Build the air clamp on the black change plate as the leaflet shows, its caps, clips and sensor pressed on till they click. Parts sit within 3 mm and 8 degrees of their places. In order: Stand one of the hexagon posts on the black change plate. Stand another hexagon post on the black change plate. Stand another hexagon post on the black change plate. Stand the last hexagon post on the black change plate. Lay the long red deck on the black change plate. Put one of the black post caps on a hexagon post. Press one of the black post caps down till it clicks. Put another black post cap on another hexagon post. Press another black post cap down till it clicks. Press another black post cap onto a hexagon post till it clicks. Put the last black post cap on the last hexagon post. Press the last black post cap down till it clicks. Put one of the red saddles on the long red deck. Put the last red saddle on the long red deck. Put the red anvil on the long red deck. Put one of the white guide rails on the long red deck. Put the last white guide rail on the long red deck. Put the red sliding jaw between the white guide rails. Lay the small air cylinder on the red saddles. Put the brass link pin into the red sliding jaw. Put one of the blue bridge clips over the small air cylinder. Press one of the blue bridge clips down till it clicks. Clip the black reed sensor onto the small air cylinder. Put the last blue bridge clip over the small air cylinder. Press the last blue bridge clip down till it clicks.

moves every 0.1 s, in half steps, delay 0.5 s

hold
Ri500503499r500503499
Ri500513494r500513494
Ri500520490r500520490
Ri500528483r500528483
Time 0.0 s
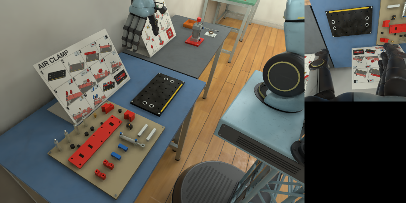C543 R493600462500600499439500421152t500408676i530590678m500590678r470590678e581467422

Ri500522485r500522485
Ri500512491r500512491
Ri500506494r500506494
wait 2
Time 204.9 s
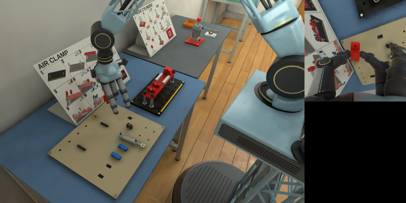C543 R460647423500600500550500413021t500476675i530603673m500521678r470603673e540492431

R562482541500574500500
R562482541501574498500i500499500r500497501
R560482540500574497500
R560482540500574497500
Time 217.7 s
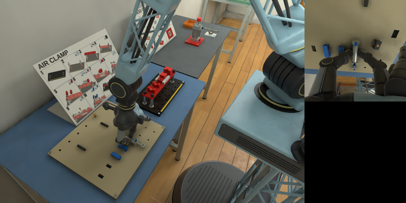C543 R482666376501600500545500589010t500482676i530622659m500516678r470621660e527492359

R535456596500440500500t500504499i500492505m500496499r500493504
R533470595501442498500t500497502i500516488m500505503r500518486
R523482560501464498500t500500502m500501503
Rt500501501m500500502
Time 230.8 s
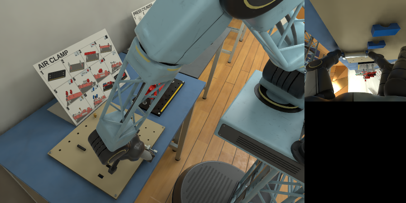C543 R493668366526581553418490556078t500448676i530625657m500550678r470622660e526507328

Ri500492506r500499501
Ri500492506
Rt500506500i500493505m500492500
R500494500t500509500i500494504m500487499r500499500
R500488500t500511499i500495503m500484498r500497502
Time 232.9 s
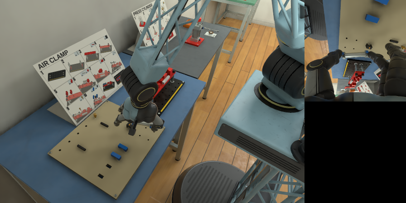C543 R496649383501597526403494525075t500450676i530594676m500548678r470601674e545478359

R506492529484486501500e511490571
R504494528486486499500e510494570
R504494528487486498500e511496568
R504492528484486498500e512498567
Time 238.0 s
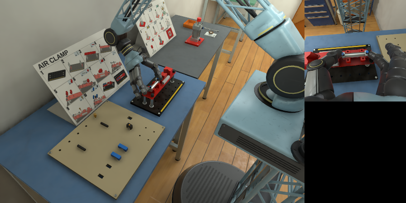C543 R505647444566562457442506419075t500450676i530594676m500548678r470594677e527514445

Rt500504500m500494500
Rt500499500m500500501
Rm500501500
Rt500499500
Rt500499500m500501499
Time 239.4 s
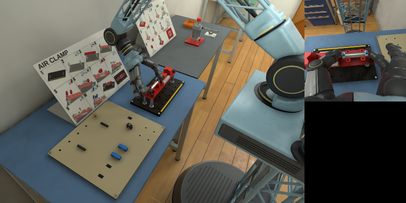C543 R505646444566562457442506419084t500445677i530596675m500552678r470596676e528513445

R434506461514496521500t500511500m500488500
R433512459513496522500t500512500m500488500
R436514459512496524500t500511500m500488500
R436514459512496524500t500511500m500488500
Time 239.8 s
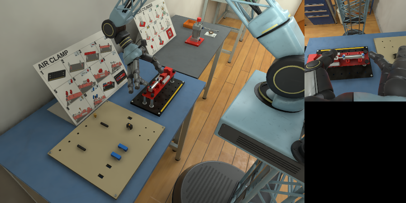C543 R501636441563567460442505419089t500434676i530624658m500547678r470624658e532504439

R433514459514496525500t500511500m500495500
R434514458514496525500t500512500m500495500
R436514459514496525500t500512500m500497500
R434516461512496524500t500512500
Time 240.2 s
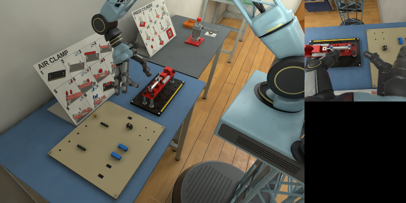C543 R487638433552579469444505418063t500446676i530624657m500533678r470624657e530501432

R433516459512496524500t500512500
R434516461514496525500t500513500
R437514460512496527500t500502499m500496499
R439514461511496526500t500501500m500499500e490492457
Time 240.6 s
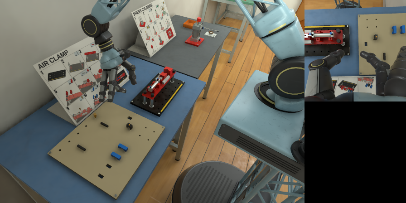C543 R474641425540589477445503416045t500456676i530624657m500525678r470624657e529499426

R444516465510498523500t500502500
R450518470510498520500t500502500m500499500
R460524477508496519500t500506498i500498502m500493497r500498502
R470528483508496516500t500502500i500500499m500501500r500500499
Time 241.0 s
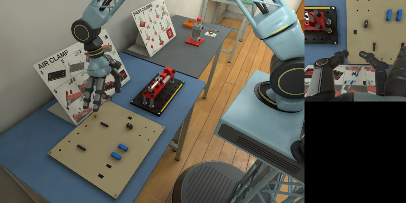C543 R459645416525596487447502415028t500470676i530624657m500522678r470624657e526498418

R482530487506498512500t500503500
R490528493504500508500i500502498
R496522499501500506500i500503497r500503497
R499516502i500503497r500503497
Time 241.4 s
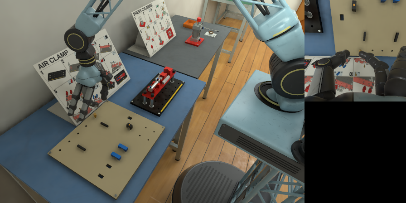C543 R446648409510599495449500414024t500473676i530624657m500520678r470624657e523498410

R502510501i500505496r500503497
R502506501i500503497
Rr500503497
Ri500504496r500506494
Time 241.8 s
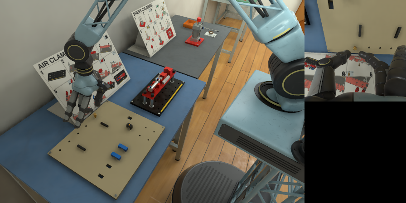C543 R441655406501600499450500413021t500476676i530621660m500521678r470620661e519501406

R500500500
Ri500505496
Ri500505496
hold
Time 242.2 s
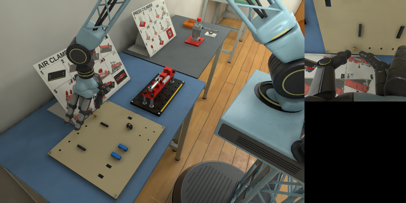C543 R441657406500600499450499413021t500476676i530621660m500521678r470618662e519501406

hold
R499512502502500501500
R499526502
R500534500
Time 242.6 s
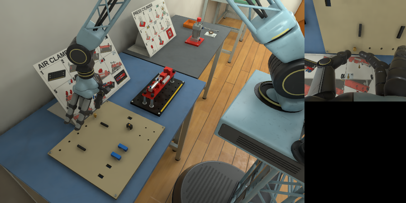C543 R441657406500600499450499413021t500476676i530621660m500521678r470619662e519501406

R502530501
R500522500
R500518500t500501500m500498500
R500512500i500501499
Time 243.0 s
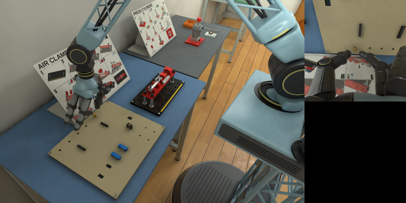C543 R441658406500600499450499413021t500476676i530624658m500521678r470619662e518502406

R500506500t500505499i500499501m500492498r500504497
Rt500502500i500501499m500498500r500506495
Rt500504500i500502498m500496500
Rt500503501m500497501
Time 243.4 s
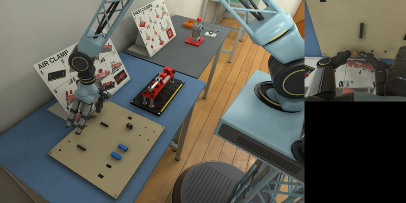C543 R441665406500600499450499413021t500476676i530623658m500521678r470619662e515506406

Rt500504501
Rt500504500m500495500
Rt500503499i500502498m500495498
Rt500507496i500499501m500487494r500496503
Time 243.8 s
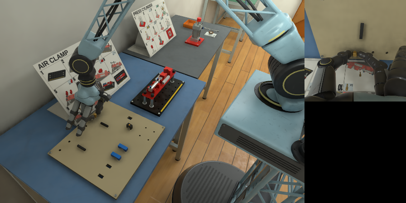C543 R441666406500600499450499413014t500479675i530623659m500516677r470623659e514507406

Rt500512494i500495504m500480490r500492506
Ri500492507r500492506
R502496501t500513495i500491507m500481491r500492506
R502478501i500492506r500492506
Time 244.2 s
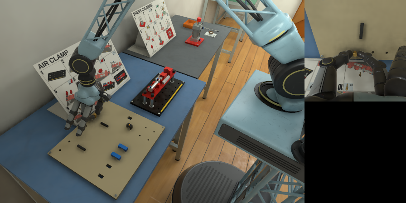C543 R441666406500600500450499413010t500482676i530622659m500515679r470624657e514507406

R505456504500502500500i500493505r500492505
R525434516501518498500r500492505
R549426534501536498500i500497502r500492505
R574436551500548500500i500498501r500492505
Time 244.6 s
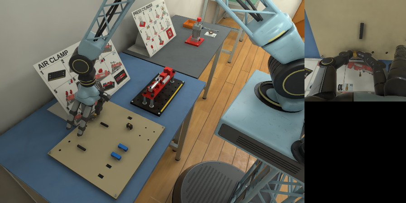C543 R441666406500600499450499413007t500483675i530616664m500513677r470617663e514507406

R593454565498556499500i500498501r500492505
R600464570498558499500i500498501r500493504
R601468569498558499500i500496502
R601468569498558499500
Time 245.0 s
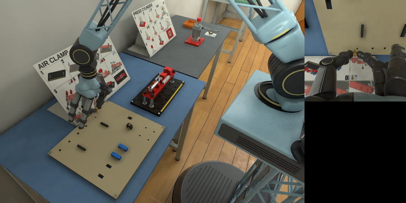C543 R446654410500600500439500421007t500483675i530608670m500513677r470606670e523497405

R600466570500560497500i500496502e559458495
R600466570500558497500i500496502
R601466569500558497500
R601468571501558498500i500496502
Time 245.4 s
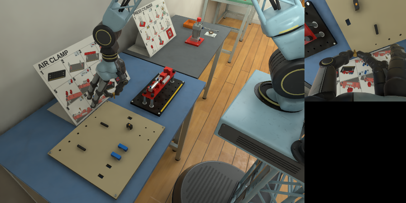C543 R467645424499600500411499454007t500483675i530605672m500513677r470598675e537484407

R598468569501558498500
R595474564500554497500
R585484559500548497500
R565508547498540499500i500498501
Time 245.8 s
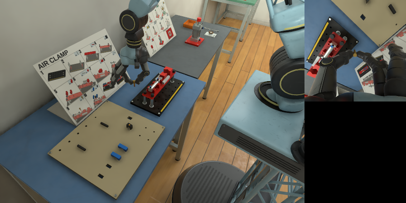C543 R489637439499600499400499497007t500483675i530600674m500513677r470597676e551475407

R543530530501528498500
R521536516501514498500
R506530505
R500518500
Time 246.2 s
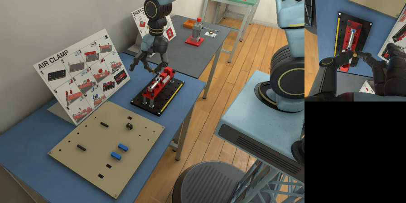C543 R510632453499600500407499537007t500483675i530598675m500513677r470597676e562470408

R498508499
hold
hold
R502500501
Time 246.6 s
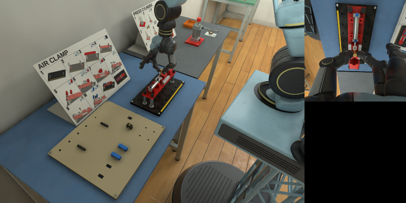C543 R516638457500600499413500549007t500483675i530597676m500513677r470597676e560472412

hold
hold
hold
R500500500502502501500
R500502500504502505500
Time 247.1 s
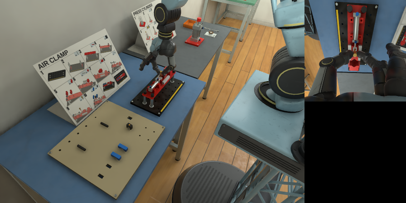C543 R516639457500600500413500549007t500483675i530596676m500513677r470597676e559472413

R500504500504500505500
R502504501502500504500
R501506498
R500508500
R500510500
R500510500
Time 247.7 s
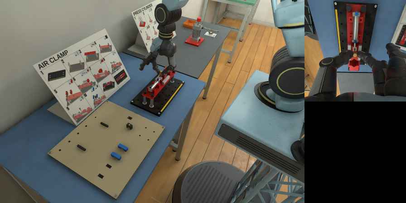C543 R515640457498600501413498550007t500483675i530596676m500513677r470597676e560472413

R500508500
R500508500
R500508500
R500510500
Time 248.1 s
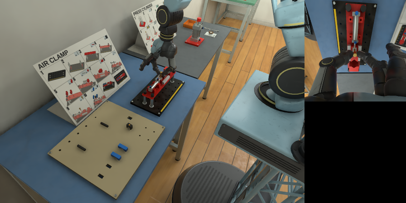C543 R516641457496600502413496550007t500483675i530596676m500513677r470597676e560472413

R500510500
R502510501
R502508501
R500508500
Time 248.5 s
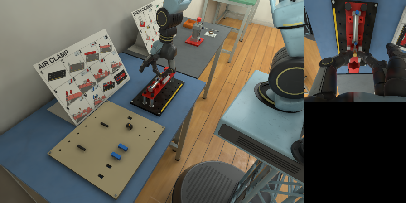C543 R516643457496600502413496550007t500483675i530596676m500513677r470597676e558474415

R500506500
R500504500
R500500500
hold
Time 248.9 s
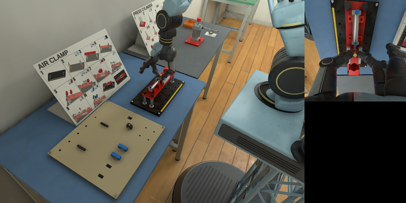C543 R516646458496600502413496550007t500483675i530596676m500513677r470597676e557475416

hold
hold
hold
hold
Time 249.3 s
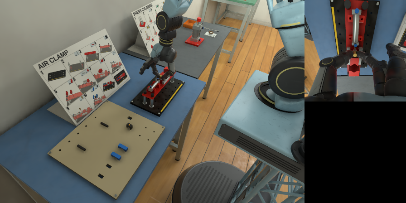C543 R516646458496600502413496550007t500483675i530596676m500513677r470597676e556475417

Rt500509497m500486495
Rt500502499m500496498
Rt500499500m500501500
hold
Rt500499500
Rt500499500m500501500
Rt500498500m500502500
Rt500498500
hold
Ri500512494m500502500r500511494
R500498500t500499500i500517490m500503500r500516490
R500496500t500498500i500515490m500504500r500516490
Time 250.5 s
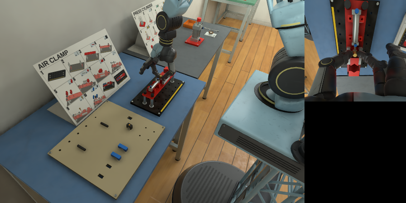C543 R516646457496600502413496550012t500480675i530596676m500516678r470597676e556475417

R500488500i500510493r500515489
R501470498t500495500i500512491m500505500r500513490
R499452492t500492500i500511491m500508500r500510492
R486442462t500489500m500510500
R469448429500500497500t500488500m500511500
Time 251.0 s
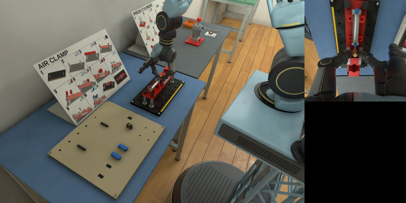C543 R516646458496600502413496550017t500479676i530609670m500519678r470608669e556475417

R456478402i500505496
R451510386m500505500r500501499
R449526379498500499500i500504497
R449526379498500499500i500501499
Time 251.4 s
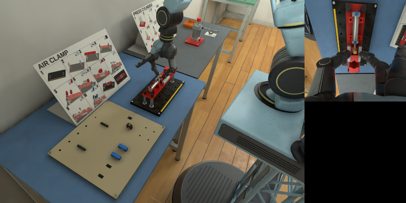C543 R515639456496600502414496550029t500473676i530621660m500525678r470623659e562470410

R449524379
R449524379498500499500
R450526380
R449526382i500502498
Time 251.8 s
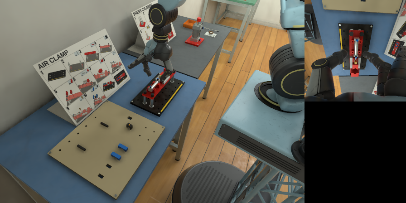C543 R507635437497600502414496550047t500464676i530624658m500534678r470624657e561469400

R449524382497500500500
R451524383
R451524388498498499500e464528435
R457528398498498499500i500503497e464530438
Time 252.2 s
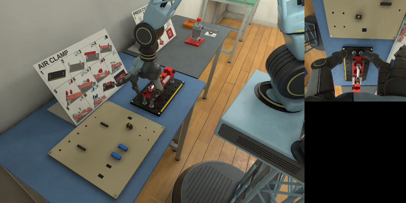C543 R495641408499600502414498550049t500463676i530623659m500535678r470625657e550473384

R467536420
R478542449
R489538474
R496530492
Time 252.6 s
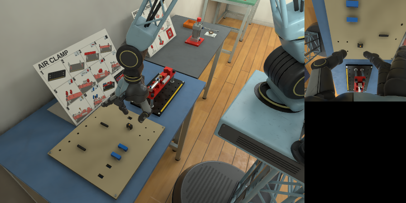C543 R485646385499600502414499551049t500463676i530623659m500535678r470625657e543477374

R500516500
R500506503
hold
hold
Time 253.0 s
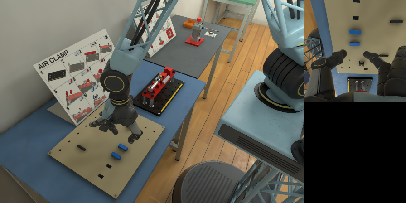C543 R477654368501600501413500550049t500463676i530622659m500535678r470625657e535484363

R500500500
hold
hold
R500500500i500502498
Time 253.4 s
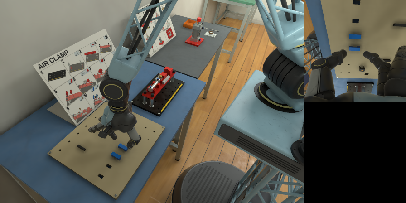C543 R477658366500600501413500550049t500463676i530622659m500535678r470625657e532487363

R501510498498500499500m500499500
R501524498t500504500i500501499m500493499r500498502
R502530501t500501500i500503497m500499500r500501500
R502530501t500503500i500503497m500496500r500500501
R500522500t500500501i500505496m500502500r500500499
R500516500t500500501m500501500
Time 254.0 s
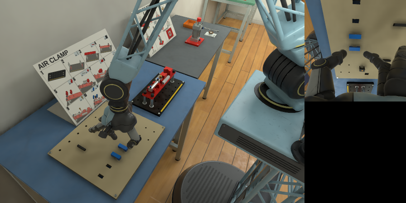C543 R477658366500600501413500550049t500463676i530622659m500535678r470625657e532487363

R502510501t500499500r500501499
R502506501i500501499
hold
hold
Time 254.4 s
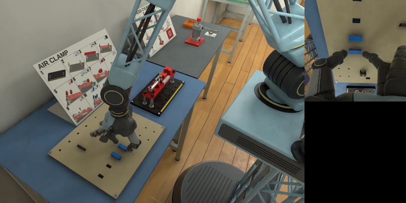C543 R477665366501600500413500550043t500465676i530621660m500531678r470624657e528491363

hold
Rt500504500m500497500
Rt500505500m500496500
Rt500505500
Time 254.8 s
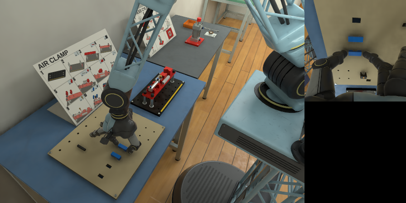C543 R477667366501600500413500550045t500464676i530625657m500533678r470625657e526492364

Rt500505500m500496500
Rt500501500m500496500
R500500500t500502499i500499501m500497499r500499501
Rt500505498i500495504m500493498r500494505
Rt500506498i500493506m500492497r500493506
R500490500t500506499i500493506m500492498r500492506
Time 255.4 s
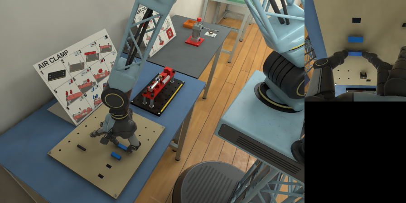C543 R477667366500600500413500550037t500468676i530625657m500529678r470625657e526492364

R500470500i500492506r500492506
R508450516i500492506r500492506
R520436547i500492506r500492505
R531436578i500492505r500492505
R541446598i500492505r500492505
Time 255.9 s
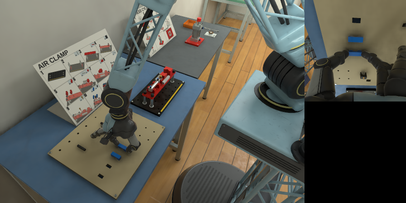C543 R477666366501600500413500550035t500469675i530619662m500528677r470618662e526492364

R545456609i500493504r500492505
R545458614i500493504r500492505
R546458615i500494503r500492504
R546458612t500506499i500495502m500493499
